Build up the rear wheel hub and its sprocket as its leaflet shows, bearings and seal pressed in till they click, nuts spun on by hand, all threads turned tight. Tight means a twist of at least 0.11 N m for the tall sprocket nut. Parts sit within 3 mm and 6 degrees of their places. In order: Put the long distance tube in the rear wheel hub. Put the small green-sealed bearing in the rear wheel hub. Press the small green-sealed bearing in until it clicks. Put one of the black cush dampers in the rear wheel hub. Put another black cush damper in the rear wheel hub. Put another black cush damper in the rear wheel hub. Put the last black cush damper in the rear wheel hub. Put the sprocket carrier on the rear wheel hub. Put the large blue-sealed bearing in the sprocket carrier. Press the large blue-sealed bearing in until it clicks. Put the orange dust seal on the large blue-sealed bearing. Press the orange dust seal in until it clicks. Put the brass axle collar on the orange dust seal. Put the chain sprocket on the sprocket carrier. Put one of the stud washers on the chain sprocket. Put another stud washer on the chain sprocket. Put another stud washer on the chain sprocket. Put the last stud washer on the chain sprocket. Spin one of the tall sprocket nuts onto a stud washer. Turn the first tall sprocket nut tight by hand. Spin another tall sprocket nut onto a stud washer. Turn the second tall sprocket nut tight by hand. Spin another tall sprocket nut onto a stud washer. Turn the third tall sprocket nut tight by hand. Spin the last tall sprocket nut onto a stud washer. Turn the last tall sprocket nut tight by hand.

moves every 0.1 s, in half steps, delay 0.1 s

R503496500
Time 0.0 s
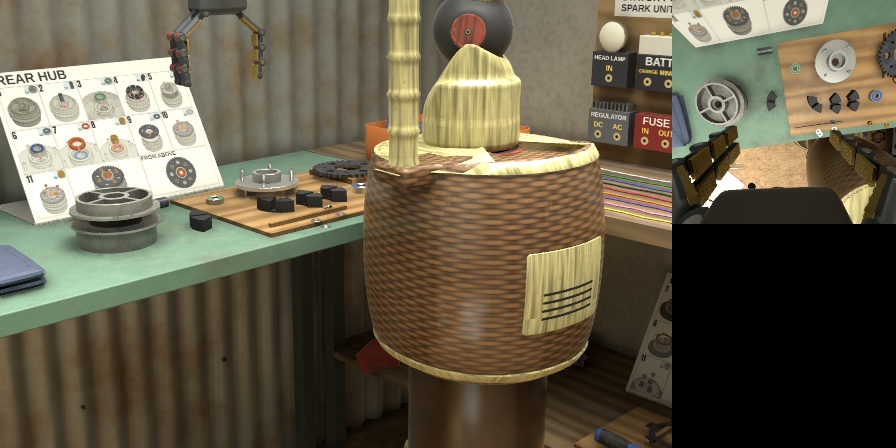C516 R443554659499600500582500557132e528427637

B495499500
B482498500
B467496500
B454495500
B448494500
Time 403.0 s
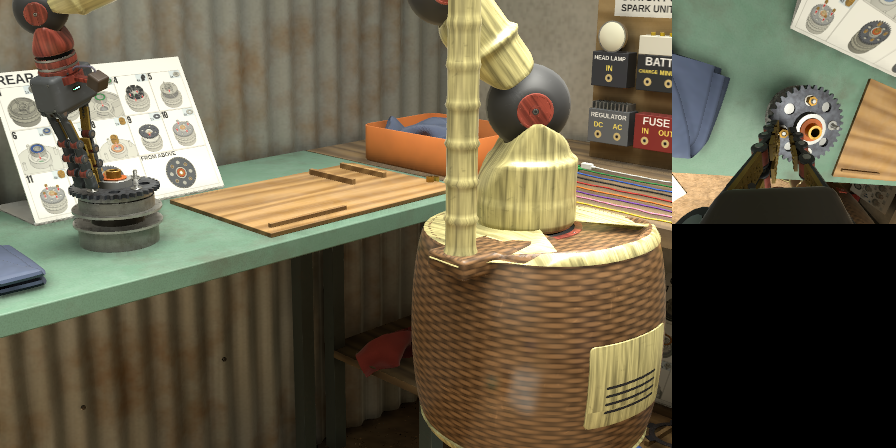C516 R392586626512597520565477572014e485490611

R503500500515612523500
R503500500515614523500
R504500501516614524500
R504500501516612524500
R504498501516612524500
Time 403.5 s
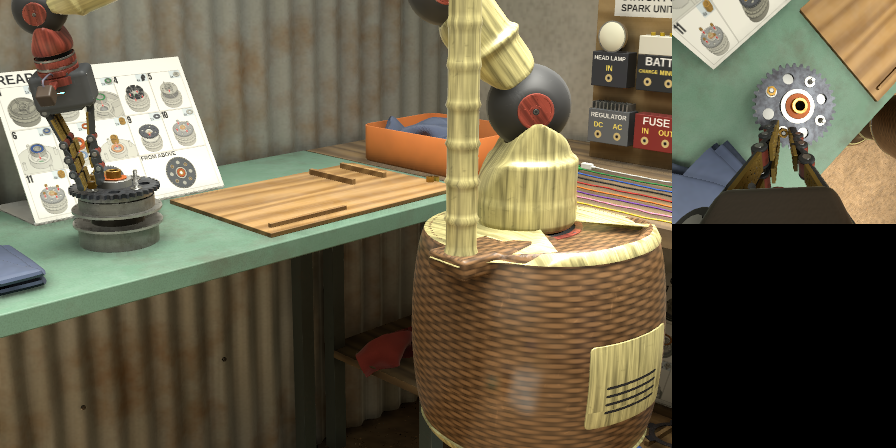C516 R392587626513597520597491479014e484491611

R503498503516614524500
R503498503516614524500
R503498503515606523500
R504496501510568516500
R503496503505526507500
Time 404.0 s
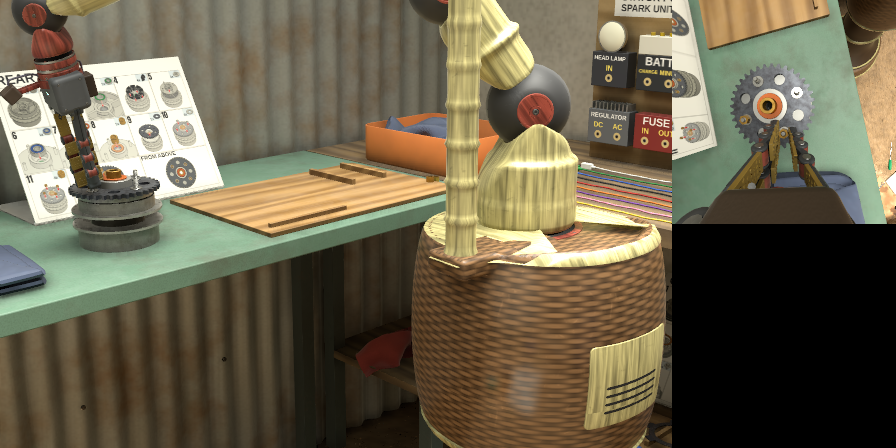C516 R392587626513597519544512411014e485491611

hold
hold
R504496501500500500510
R504496501500500500507
hold
hold
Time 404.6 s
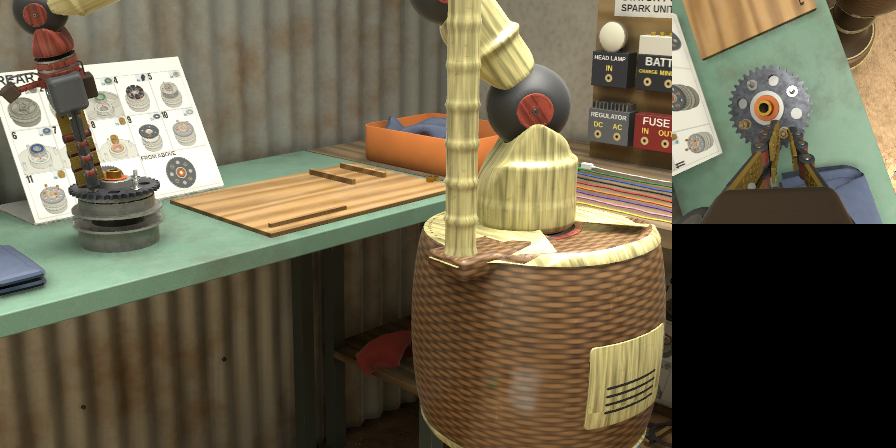C516 R392587626513597519542512410014e485491611

hold
hold
R501494498498472496500
R501490498492428485500
R503486500487394479500
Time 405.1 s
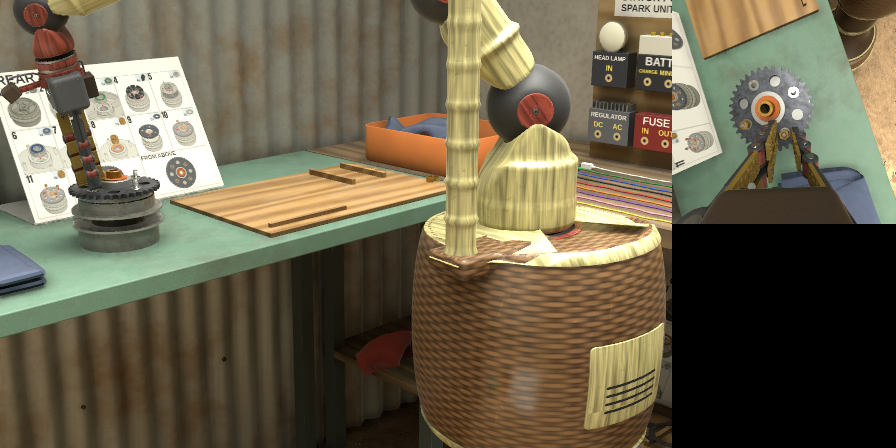C516 R392587626513597520548511413021e485491611

R503488500484382476500
R503490500484382476500
R503494500484382476500
R503496500484382476500
R504496501485382474500
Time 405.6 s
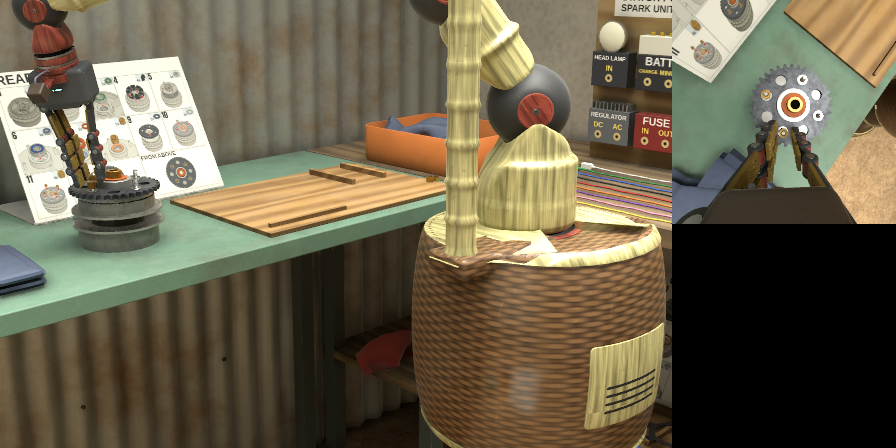C516 R392585626513597520599488495021e485490611

R506496499485382474500
R504496498484382476500
R503494500484384476500
R503494500484384476500
R503496500484382476500
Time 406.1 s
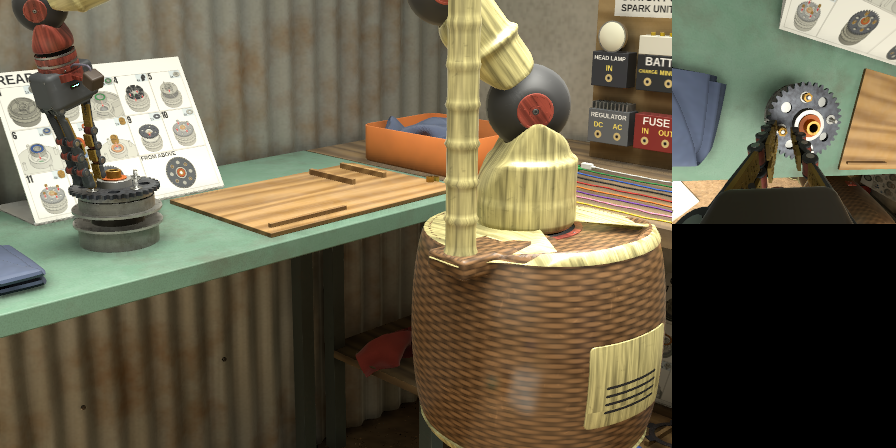C516 R392585626513597520539477589021e485489611

R503498500484382476500
R503496500484382476500
R503496500484382476500
R503496500485382477500
R504498498485382477500
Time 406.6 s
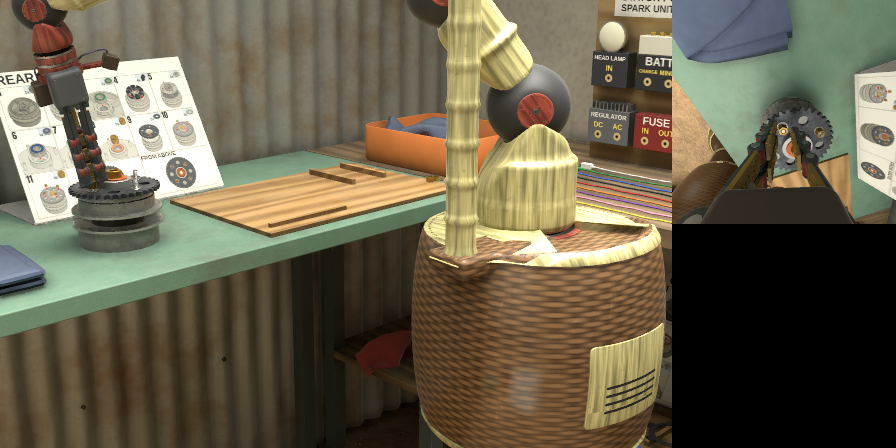C516 R392585626513597519437493578021e485489611

R504498498484382476500
R503498500485382474500
R503502500484382476500
R503504500484382476500
R504502501484382476500
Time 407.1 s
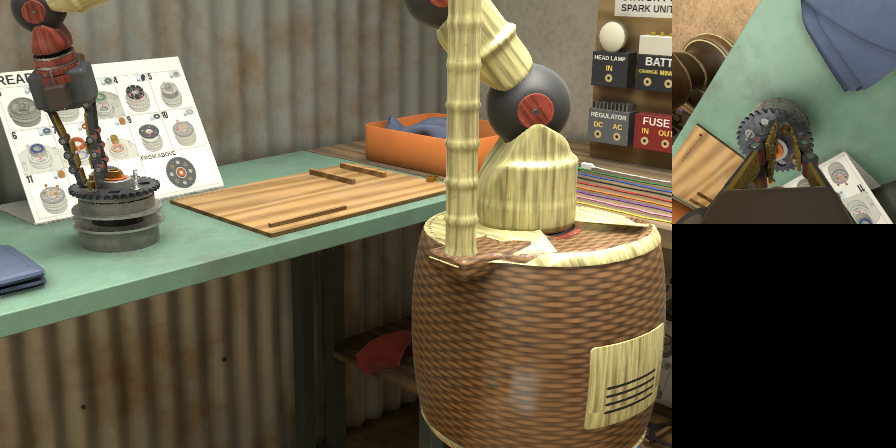C516 R392586626513597519403517483021e484489611

R504500501485382477500
R504498498487408481491
R504496498493452489500
hold
hold
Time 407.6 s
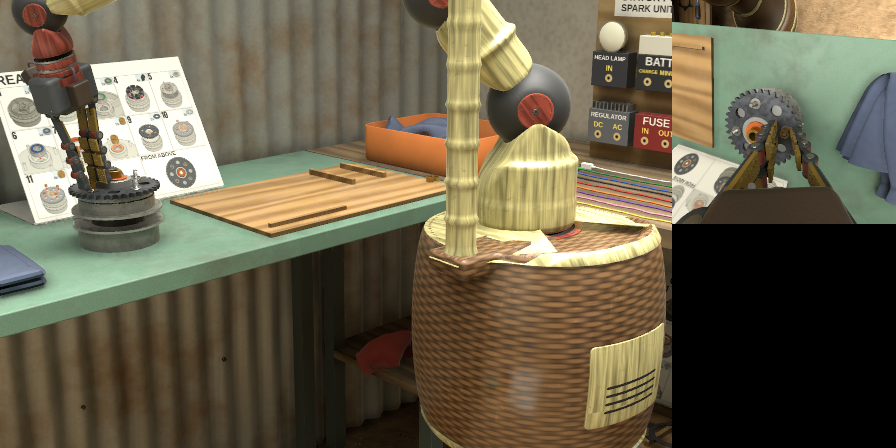C516 R392587626513597520444524421019e484489611

hold
hold
R506496502503524505500
R506496502508566515496
R506496502515600520500
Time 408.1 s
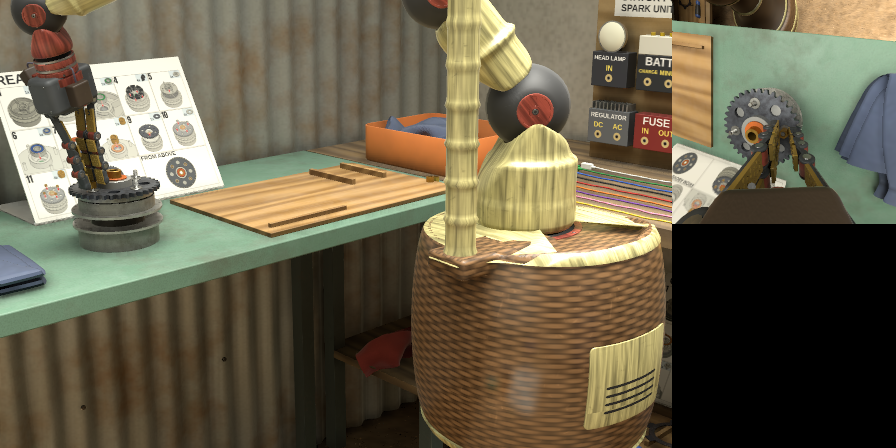C516 R391587626513597519435523428014e484489611

R506496502518612523500
R504496501518614523500
R504496501516614524500
R504496501515614523500
R504496501515612523500
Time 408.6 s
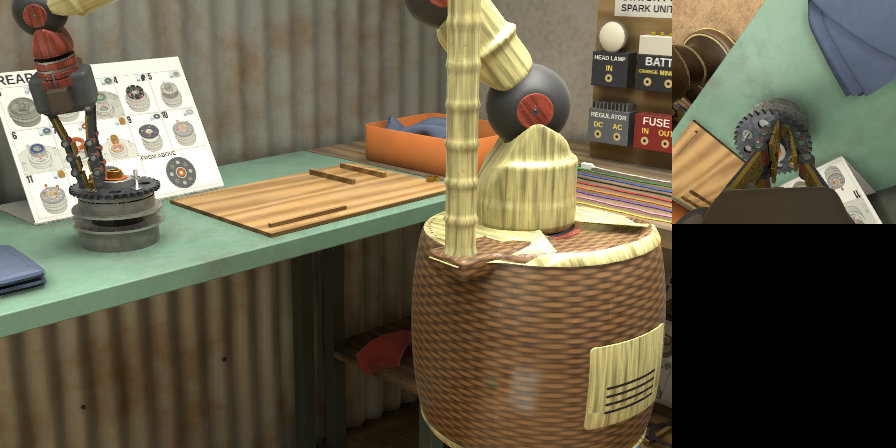C516 R392587626513597520402509519014e484489611

R504496501515612523500
R504496501516614524500
R504496501516614524500
R504498498518612523500
R504498498515610523500
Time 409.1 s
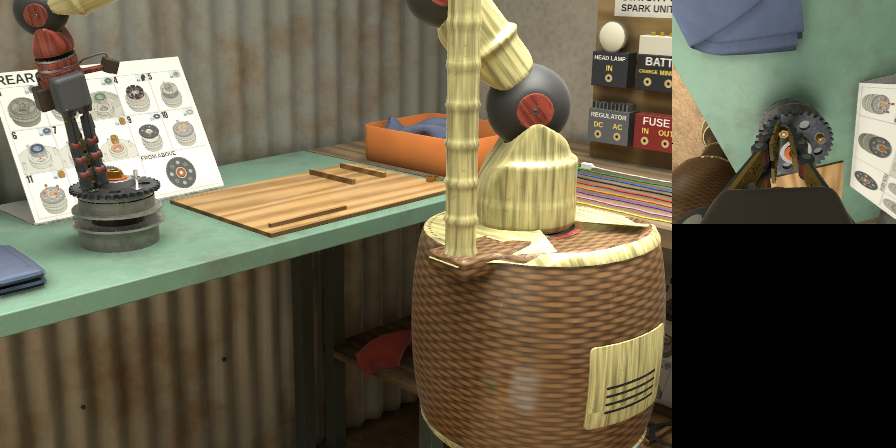C516 R392587626513597520464486592014e484490611

R503498500515610523500
R503498500515612523500
R503498500516612524500
R503498500516612524500
R503498500516612524500
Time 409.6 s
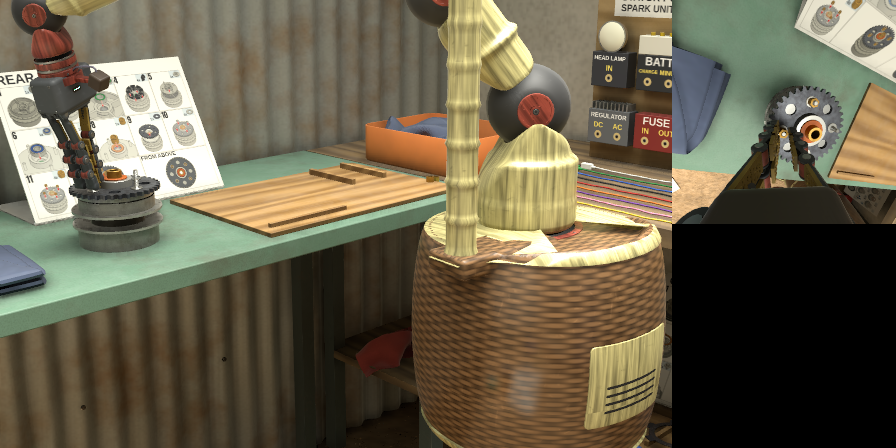C516 R392587626513597520561476576014e484490611

R503498500515612523500
R503498500515610526500
R503498500515610526500
R503498500516612524500
R503498500515612523500
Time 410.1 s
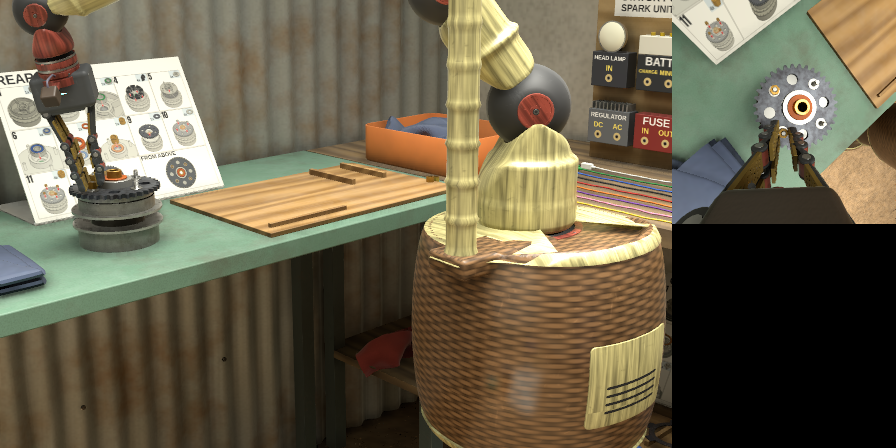C516 R392587626513597520598490486014e484491611

R503498500516612524500
R504498501516612524500
R503496503516612524500
R503496503513588519500
R504496501507544511500
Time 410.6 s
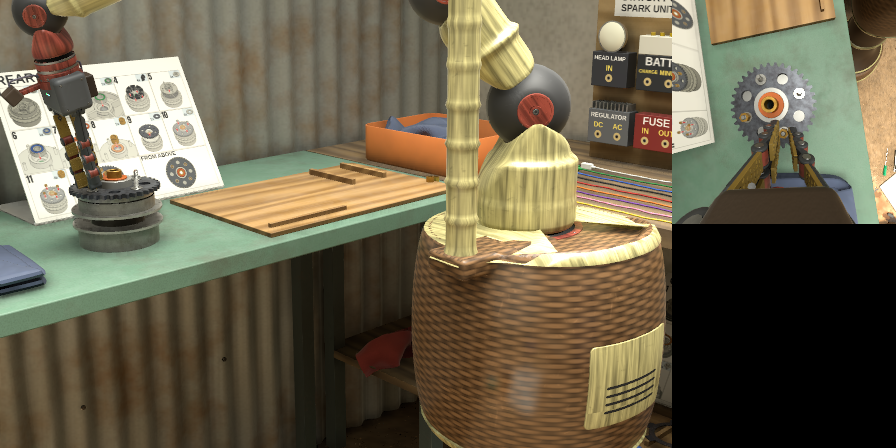C516 R392587626513597519541512410014e484491611

R504496501
hold
hold
R504496501501500498510
R504496501501500498507
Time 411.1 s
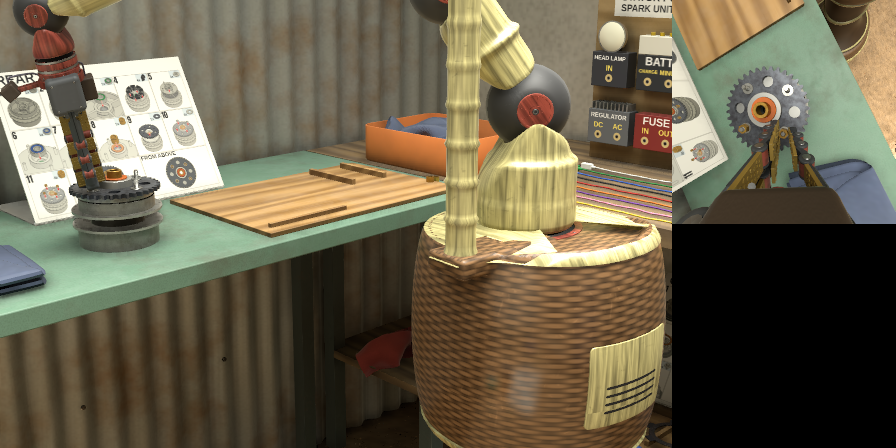C516 R392587626513597519531515406014e485491611

hold
hold
hold
hold
R501494498498486499500
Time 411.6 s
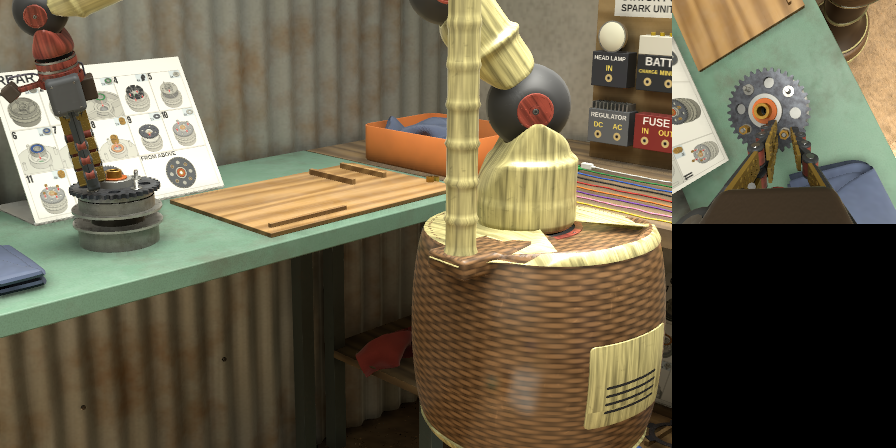C516 R392587626513597520531515406021e484491611

R503492500495464493500
R503490500493448489500
R503490500492442488500
R503490500490428487500
R503490500487406481500
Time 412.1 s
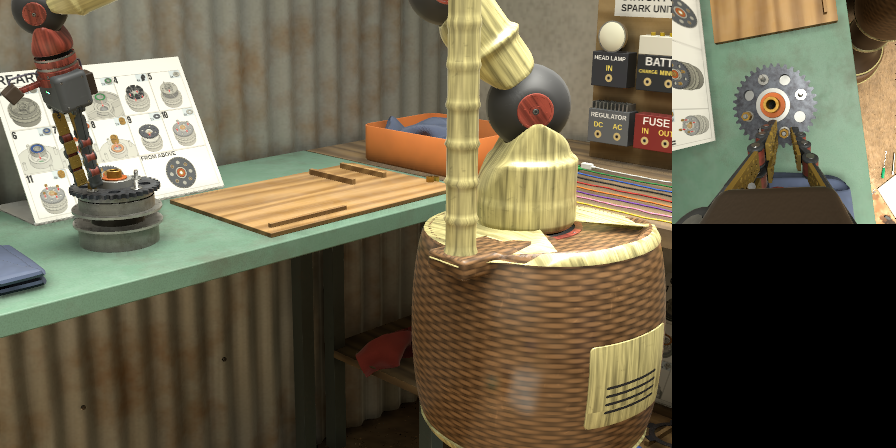C516 R392586626513597520570505429021e485490611

R504492498485388477500
R504494498484382476500
R503496500484382476500
R503496500484382476500
R504496501485382474500
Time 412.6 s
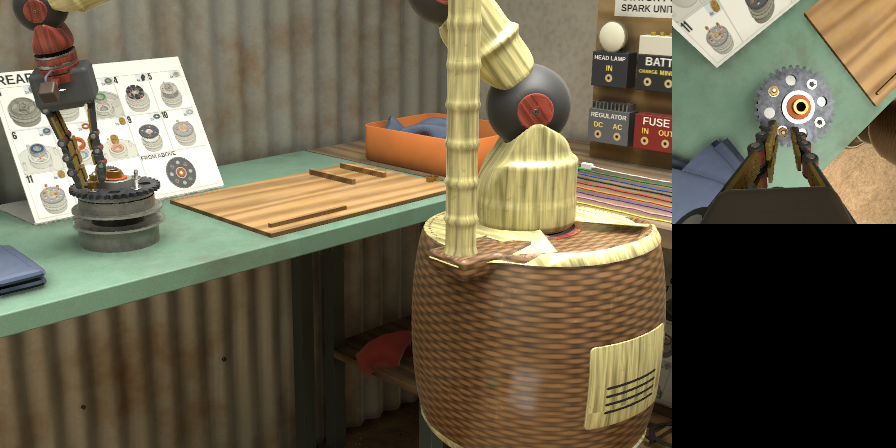C516 R392586626513597520595483525021e485490611

R503496500485382474500
R503496500484382476500
R503496500484384476500
R504496501484384476500
R504496498484382476500
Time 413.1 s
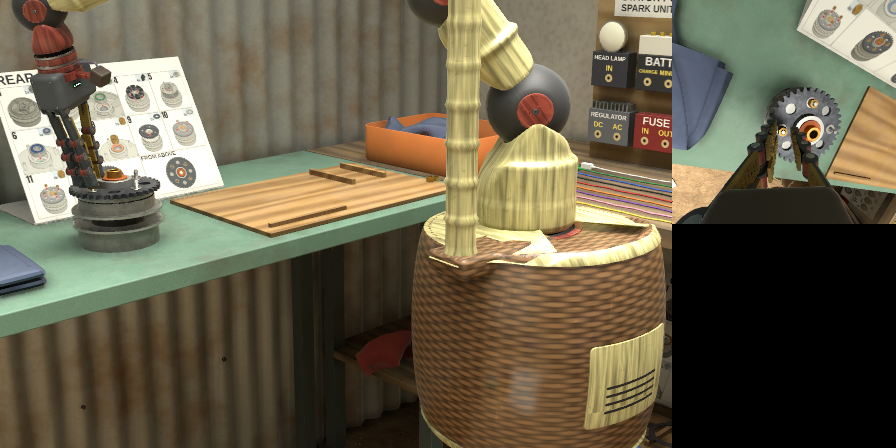C516 R392585626513597520520478595021e485489611

R504498498484382476500
R503496500484382476500
R503496500484382476500
R503496500485382477500
R503498500485382477500
